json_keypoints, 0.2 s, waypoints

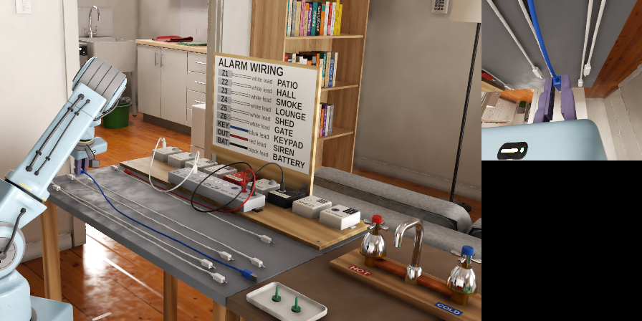R 614 136 845, 21 26 -94, -90 42 -9, 11. Base. Camera -759 -726 1344, 93 25 -28, 27 -96 4
{"arm": {"points": [588.4, 105.2, 958.0, 628.0, 129.4, 846.3, 600.1, 142.4, 843.5]}, "base": [0.0, 0.0, 0.000]}

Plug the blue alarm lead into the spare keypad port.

{"arm": {"points": [577.7, 71.5, 976.2, 617.6, 93.0, 864.6, 599.2, 100.1, 861.2]}}
